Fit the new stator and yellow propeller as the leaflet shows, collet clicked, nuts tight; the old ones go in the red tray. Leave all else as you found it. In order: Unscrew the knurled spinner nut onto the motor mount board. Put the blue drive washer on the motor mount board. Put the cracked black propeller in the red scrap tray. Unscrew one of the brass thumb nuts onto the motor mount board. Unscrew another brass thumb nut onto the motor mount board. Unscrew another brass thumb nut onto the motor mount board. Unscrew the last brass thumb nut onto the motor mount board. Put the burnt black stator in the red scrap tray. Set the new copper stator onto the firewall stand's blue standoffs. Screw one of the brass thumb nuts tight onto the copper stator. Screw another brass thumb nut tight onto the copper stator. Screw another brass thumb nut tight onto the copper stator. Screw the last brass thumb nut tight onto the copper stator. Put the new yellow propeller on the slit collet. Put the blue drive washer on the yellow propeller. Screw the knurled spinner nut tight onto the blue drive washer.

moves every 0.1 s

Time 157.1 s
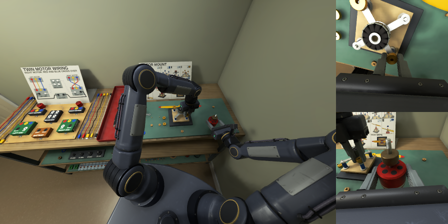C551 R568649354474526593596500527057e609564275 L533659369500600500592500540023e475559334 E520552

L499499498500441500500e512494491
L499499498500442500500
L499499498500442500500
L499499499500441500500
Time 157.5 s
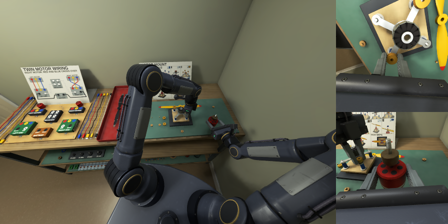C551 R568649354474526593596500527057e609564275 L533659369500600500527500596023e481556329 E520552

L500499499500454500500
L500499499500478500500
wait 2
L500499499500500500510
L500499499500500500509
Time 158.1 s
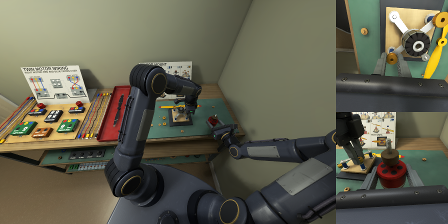C551 R568649354474526593596500527057e609564275 L533659369500600500496500600023e484555326 E520552

hold
hold
hold
hold
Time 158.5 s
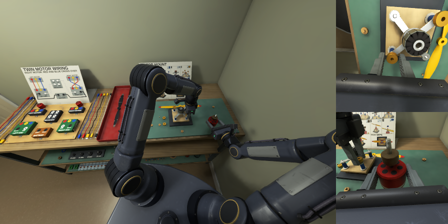C551 R568649354474526593596500527057e609564275 L533659369500600500496500600032e484555326 E520552

L498499499500504500500
L498499499500525500500
L499499500500547500500e486506512
L499499500500557500500
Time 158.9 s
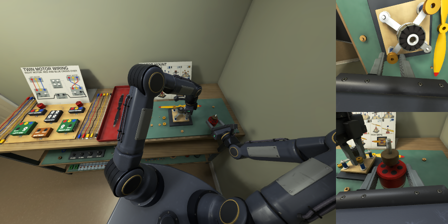C551 R568649354474526593596500527057e609564275 L533658369500600500532500595032e481556329 E520552

L499499500500559500500
L499500499500559500500
L499500499500559500500
L499499499500559500500
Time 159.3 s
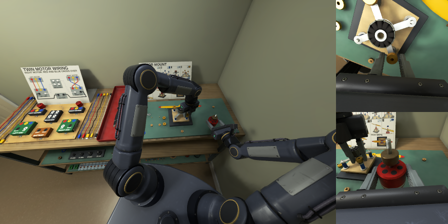C551 R568649354474526593596500527057e609564275 L533659369500600500594500534032e476559333 E520552

L499499499500559500500e487511513
L499500499500558500500
L499500499500558500500
L500499498500558500500
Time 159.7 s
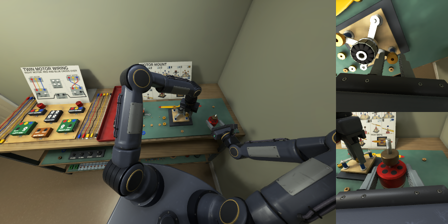C551 R568649354474526593596500527057e609563275 L533658369500600500585500447032e470563338 E520552

L500499499500558500500
L499500499500557500500e491513511
L499500499500559500500
L499500499500559500500
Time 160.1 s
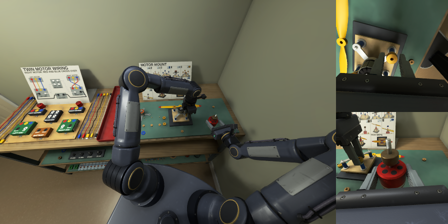C551 R568649354474526593596500527057e609563275 L533659369500600500511500401032e466568342 E520552

L499499499500557500500
L499499499500559500500e493514510
L500499499501559500500
L499500500501559500500
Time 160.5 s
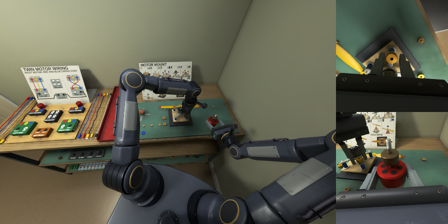C551 R568649354474526593596500527057e609564275 L533659369500600500430500429032e463573346 E520552

L499500499500558500500e494515508
L499499499500559500500
L499499499500558500500
L500499499500559500500
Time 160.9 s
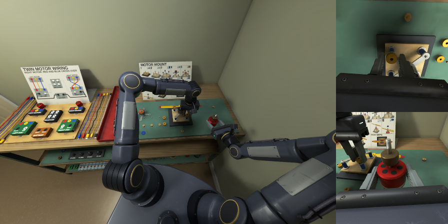C551 R568648354474526593596500527057e609563275 L533658369500600500401500511032e460578349 E520552

L500500499500554500469e496513507
L500500499500534500500
L499499499500511500500
L499499499
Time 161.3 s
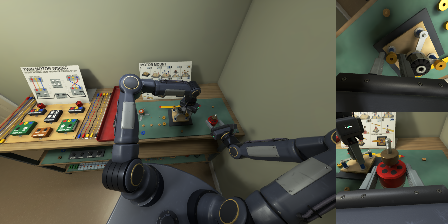C551 R568649354474526593596500527057e609564275 L533659369500600500419500559032e459582350 E520552

hold
hold
L499500499500496500500
L499500499501475500500
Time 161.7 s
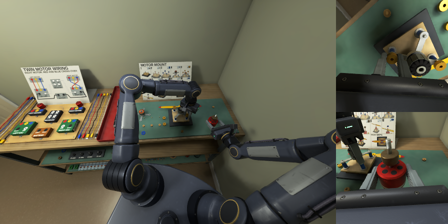C551 R568649354474526593596500527057e609564275 L533659369500600500418500557023e459581350 E520552

L499499499500453500500
L499499499500443500500e505491495
L499500499500440500500
L499500500500442500500
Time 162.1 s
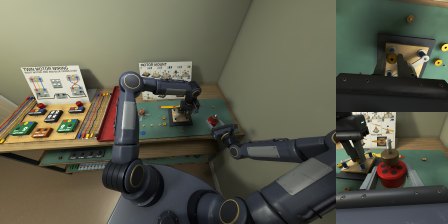C551 R568649354474526593596500527057e609564275 L533658369500600500402500480023e461576348 E520552

L499499499500443500500e507490495
L499499499500442500500
L499499499500441500500
L498499499500442500500
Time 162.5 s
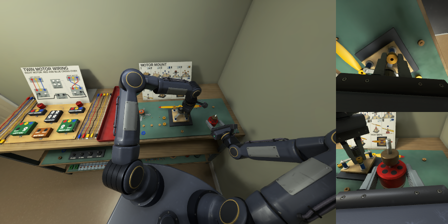C551 R568649354474526593596500527057e609564275 L533659369500600500453500412023e464571345 E520552

L498499499500441500500e508491493
L498499499500441500500
L498499499500440500500
L498499499500441500500
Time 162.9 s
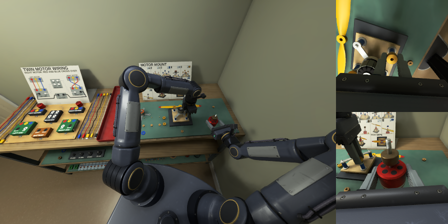C551 R568649354474526593596500527057e609564275 L533658369500600500539500408023e467566341 E520552

L498499499500440500500e510492493
L499499499500442500500
L499499499500441500500
L499499499500441500500
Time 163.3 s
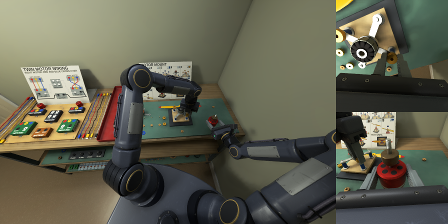C551 R568649354474526593596500527057e609564275 L533658369500600500593500464023e472562337 E520552

L499500499500442500500
L499499499500441500500e511494492
L499499499500443500500
L499499499500442500500
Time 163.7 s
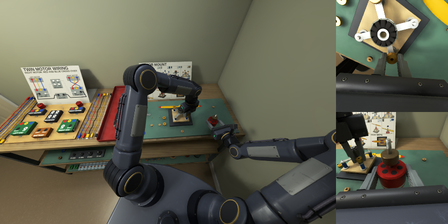C551 R568649354474526593596500527057e609564275 L533658369500600500580500560023e477558332 E520552

L499499499500442500500
L499499499500441500500
L499499499500445500500
L499499499500465500500
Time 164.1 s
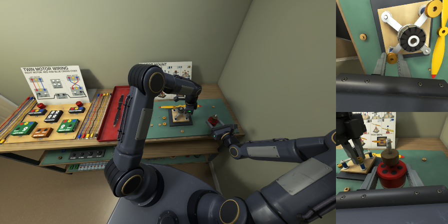C551 R568649354474526593596500527057e609564275 L533658369500600500506500600023e483555327 E520552

hold
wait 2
L499499499500500500510
L499499499500500500509
hold
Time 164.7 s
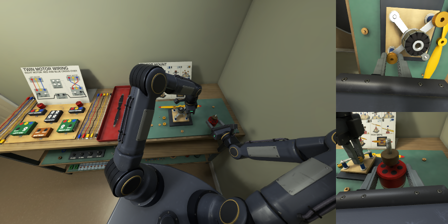C551 R568649354474526593596500527057e609564275 L533658369500600500496500600023e484555326 E520552

hold
hold
hold
L499500499500513499500e494503506
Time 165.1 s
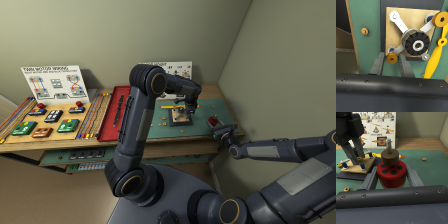C551 R568649354474526593596500527057e609564275 L533658369499600500496500600032e484555326 E520552

L499500499500537499500
L499499500501554500500
L499499499501558500500
L500499499500559500500e486509514
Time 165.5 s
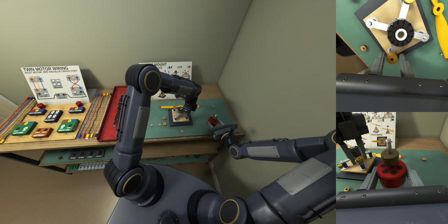C551 R568649354474526593596500527057e609564275 L533658369500600500563500578032e479557330 E520552

L499500500500557500500
L499500500500558500500
L499499498500559500500
L499499499500559500500
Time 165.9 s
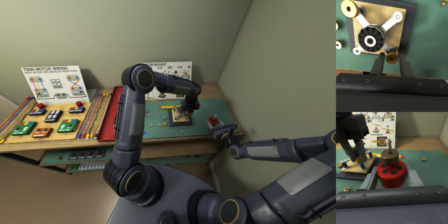C551 R568649354474526593596500527057e609564275 L533658369500600500600500500032e473560335 E520552

L499500499500559500500e489512512
L500500499500558500500
L499499499500558501500
L499499499500559500500
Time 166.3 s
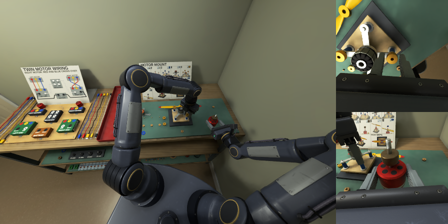C551 R568649354474526593596500527057e609564275 L533658369500600500563500422032e469565340 E520552

L499500499500559500500e490513511
L499500499500560500500
L500499499500558500500
L500499499500557500500
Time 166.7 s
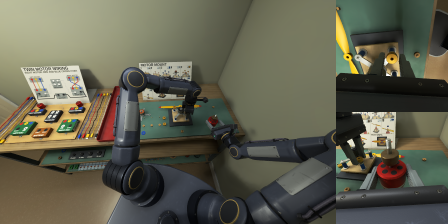C551 R568649354474526593596500527057e609564275 L533658369500600500478500403032e465570344 E520552

L499500499500558500500e492514509
L499499499501559500500
L499500499500558500500
L500499499500559500500
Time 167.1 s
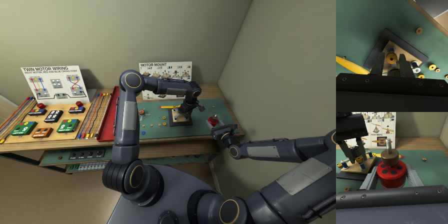C551 R568649354474526593596500527057e609564275 L533659369500600500410500456032e462575347 E520552

L499499500500559500500e494514507
L499500499500558500500
L499500499500559500500
L500499499500546500469e496511505
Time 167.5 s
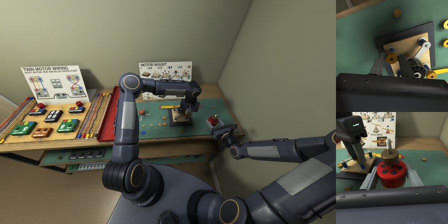C551 R568649354474526593596500527057e609564275 L533658369500600500405500532032e459580350 E520552

L499499499500522500500
hold
hold
hold
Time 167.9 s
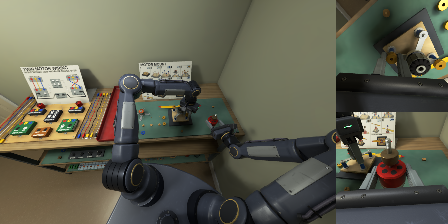C551 R568649354474526593596500527057e609564275 L533658369500600500419500559023e459581350 E520552

hold
L499499500500486500500
L499499500500463500500
L499499500500447500500
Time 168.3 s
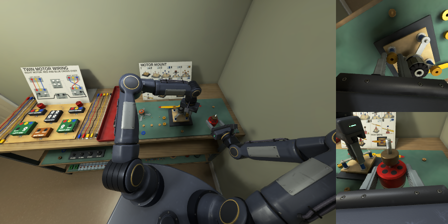C551 R568649354474526593596500527057e609564275 L533658369500600500407500537023e459580350 E520552

L499499500500441500500e505490495
L499499500501440500500
L499499500501440500500
L499499500500440500500e506490494
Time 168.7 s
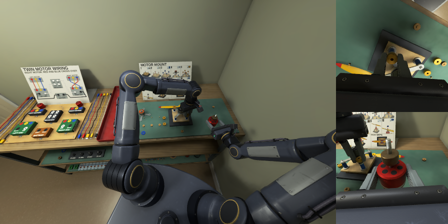C551 R568649354474526593596500527057e609564275 L533658369500600500413500450023e462574347 E520552

L499499500500441500500
L498499499500441500500
L498499499500441500500
L498499499500441500500e508490493
